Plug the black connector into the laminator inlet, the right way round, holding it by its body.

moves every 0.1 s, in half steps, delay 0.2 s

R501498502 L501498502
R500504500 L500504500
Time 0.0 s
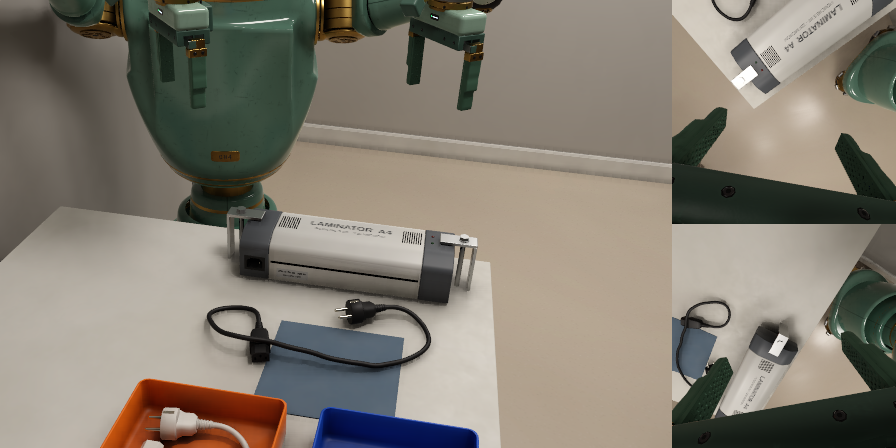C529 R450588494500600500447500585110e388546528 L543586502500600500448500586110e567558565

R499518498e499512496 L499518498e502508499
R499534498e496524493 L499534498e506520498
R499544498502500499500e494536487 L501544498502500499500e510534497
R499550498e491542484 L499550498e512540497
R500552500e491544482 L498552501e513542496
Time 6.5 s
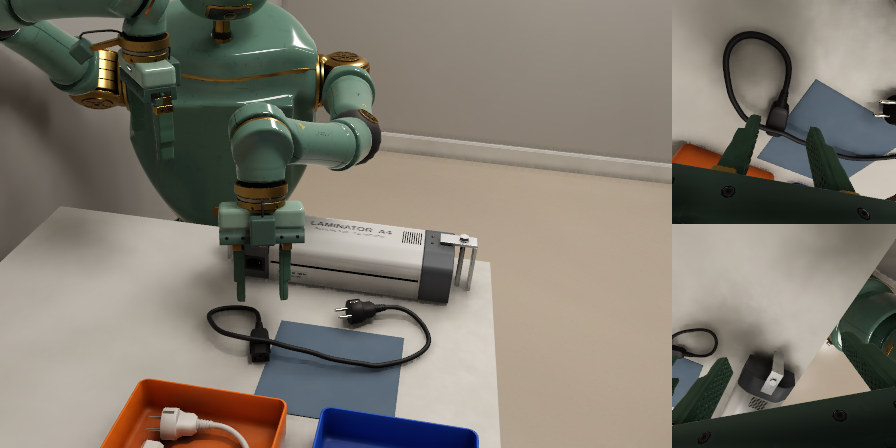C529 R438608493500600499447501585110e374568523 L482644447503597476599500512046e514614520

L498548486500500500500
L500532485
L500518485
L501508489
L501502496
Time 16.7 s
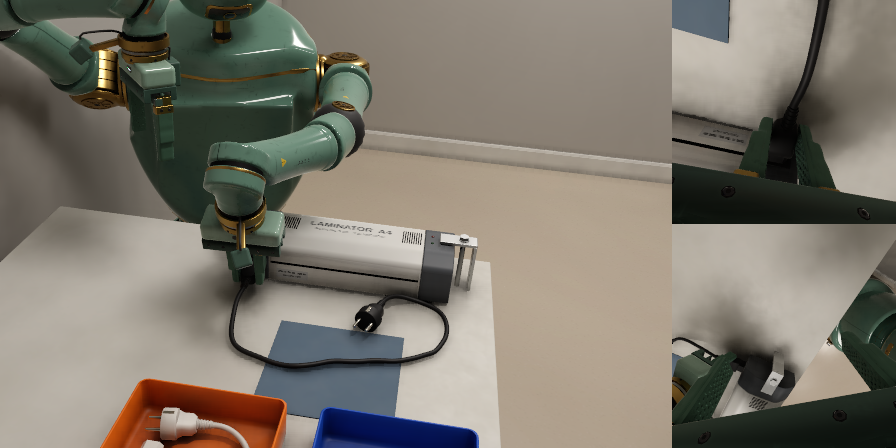C529 R438608493500600499447501585110e374568523 L475653473504596529401500513024e507610520

L500498508
L501498512502500501500
L500498515
L501498518
L502498520
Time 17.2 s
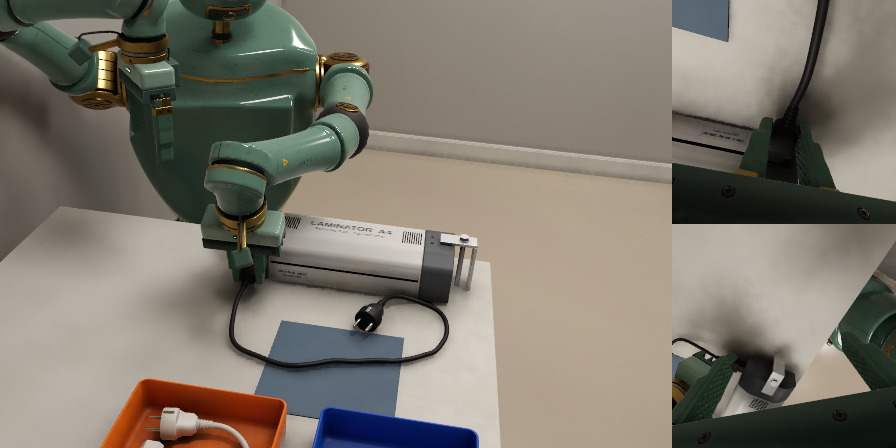C529 R438608493500600499447501585110e374568523 L475653474503596529401499513024e510610520

L502498520
L502498522e519492501
L502498522e519492501
L501498527
L502498529
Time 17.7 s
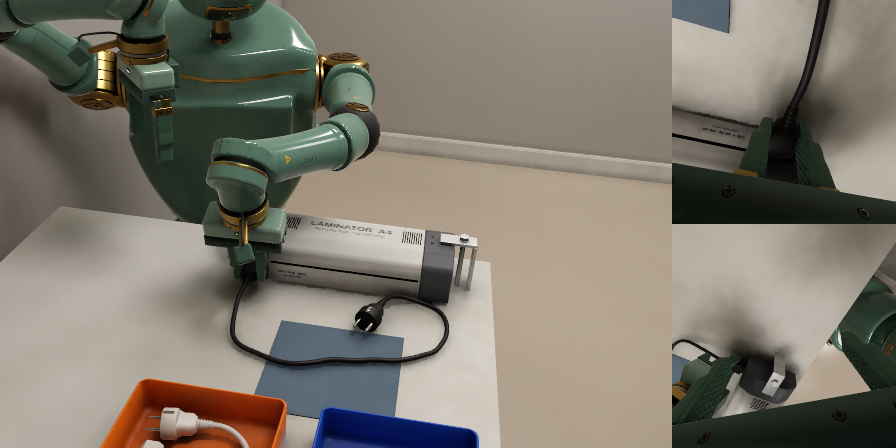C529 R438608492500600500447500585110e374568523 L476653475503596528401500513024e514609520

R500494508 L502498529
R502494508 L502498529
L502494506500500500500
hold
R500496506
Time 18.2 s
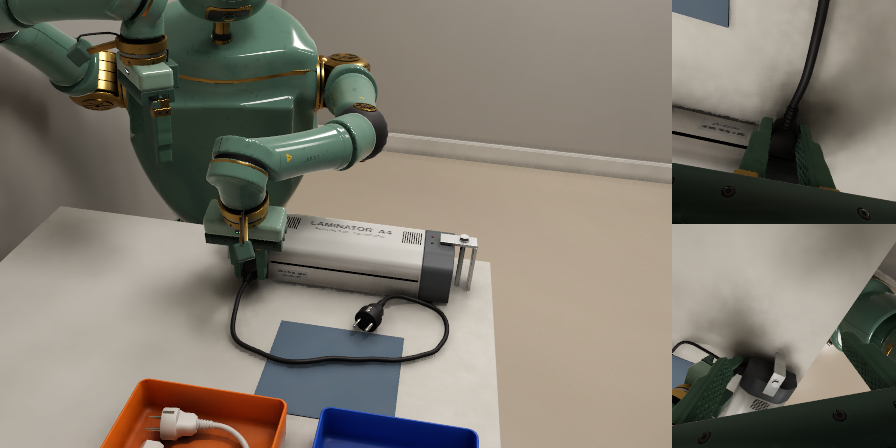C529 R439608493500600500448500585110e374568524 L476653476503596527401499514024e516609520

R496500499
L502494508502498499500
R502496506
L502494506
R502498506 L500496500504500501500
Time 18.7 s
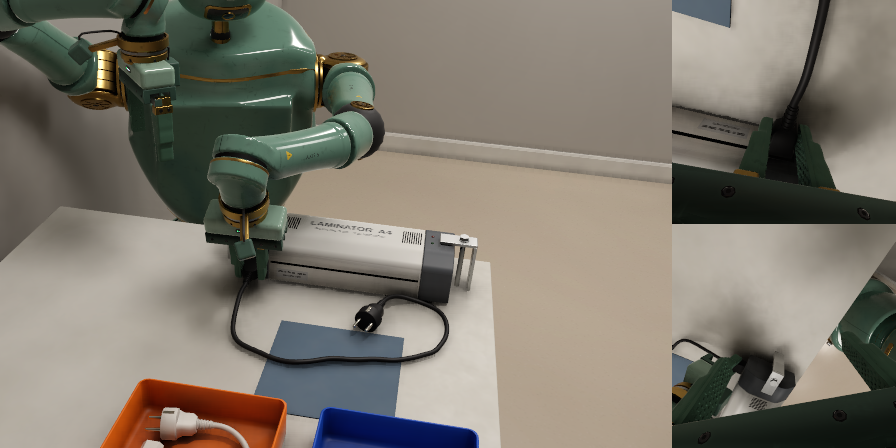C529 R438608493500600499447501585110e374568523 L476652476503597526401500513024e516609521

L498498494506500500500
L500498494
hold
hold
hold
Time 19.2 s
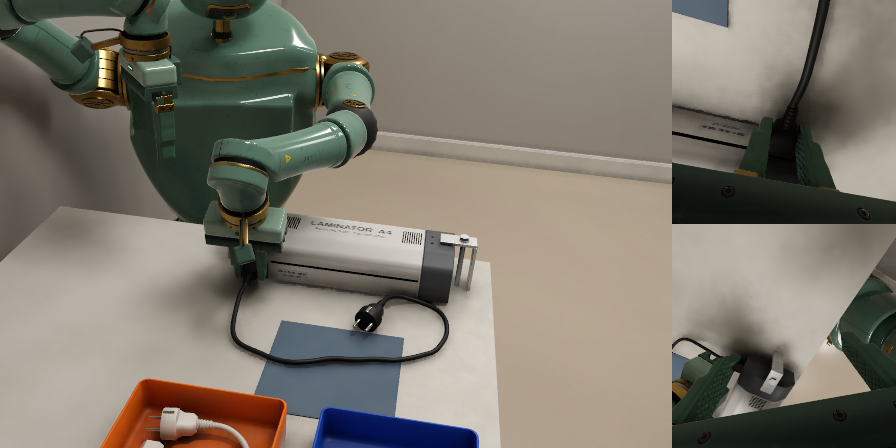C529 R439607494500600499447501585110e374568523 L476653476503596529401499514024e512609521

L500500500500500500500
hold
hold
hold
L500498500500500500500
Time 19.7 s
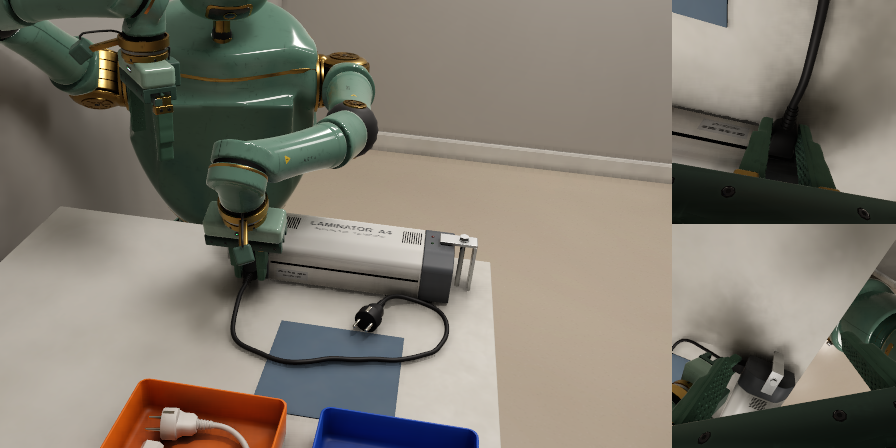C529 R438608493500600499447501585110e374568523 L476653476504595530401499514024e512609520

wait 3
L500500500500500500518
hold
hold
L501498502
hold
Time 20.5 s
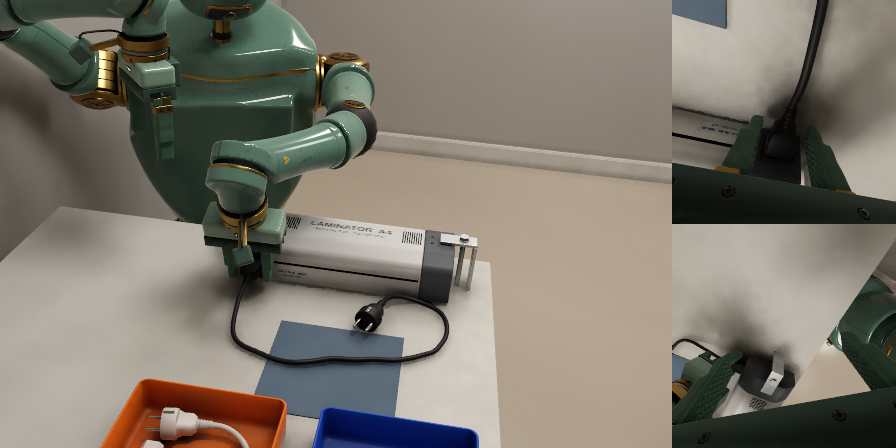C529 R438608493500600499447501585110e374568523 L476653476504595530401499514042e512609520

L499490498
L500478492498498501500
L498458486494498500500
L495442483490500501500
L496430478484500502500
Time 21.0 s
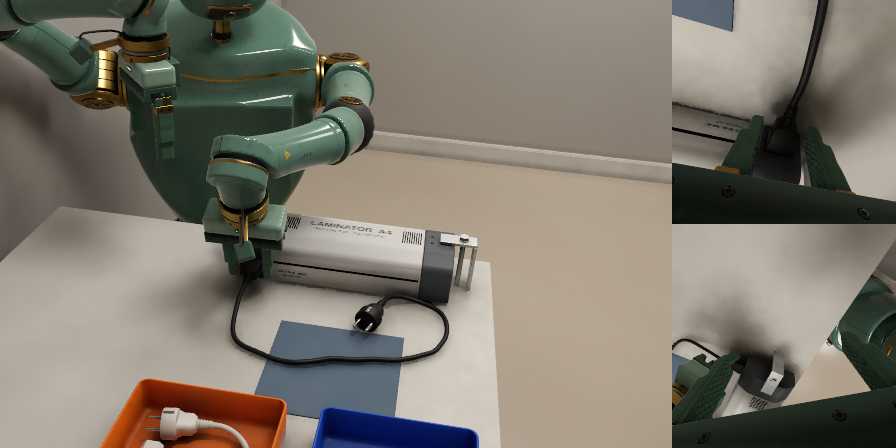C529 R438608493500600499447501585110e374568523 L476648474503596528401500513042e510606521

L497428474476500503500
L498440478476500503500
L498458484482500501500
L497476490490500501500
hold
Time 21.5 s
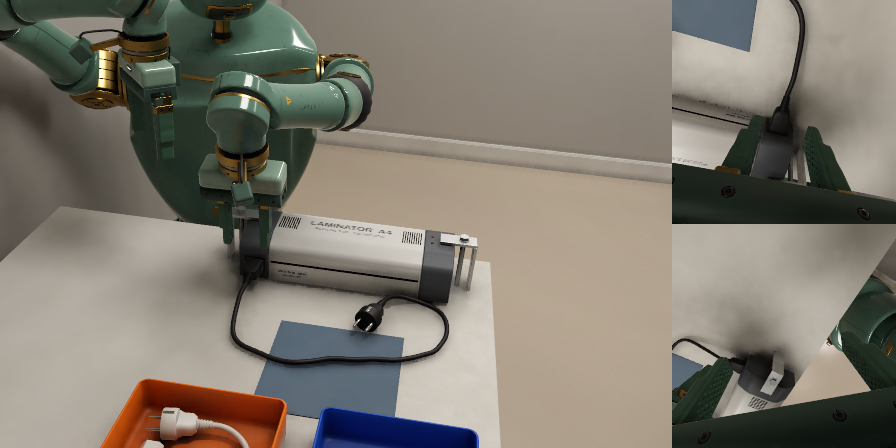C529 R438608493500600499447501585110e374568523 L475632468501599510401500513042e509597522

hold
L501498502
hold
hold
hold
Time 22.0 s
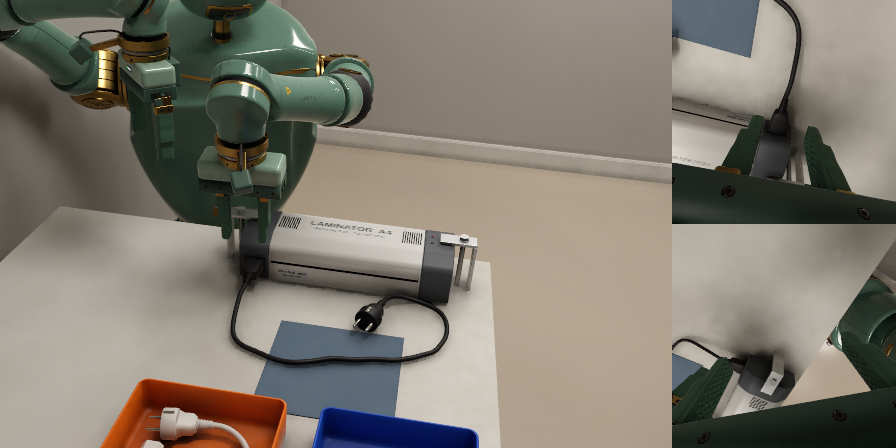C529 R438608493500600499447501585110e374568523 L474631467501600509401500513042e509596522

hold
hold
hold
hold
hold
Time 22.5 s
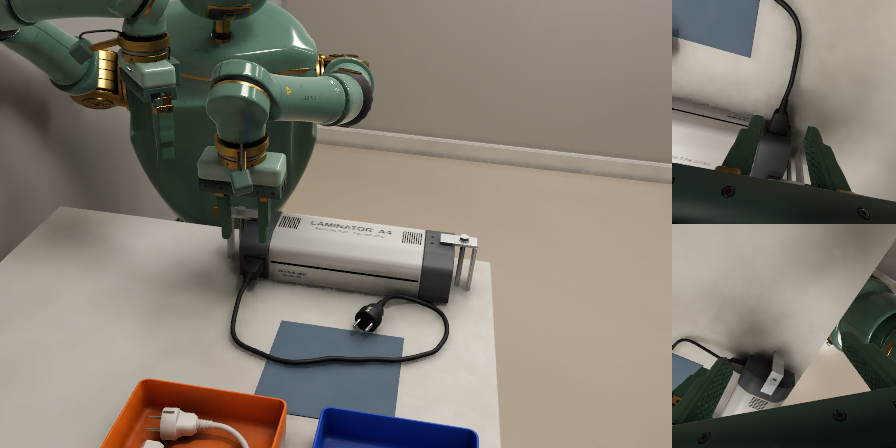C529 R438608493500600499447501585110e374568523 L475631467501600509401500513042e509596522

done
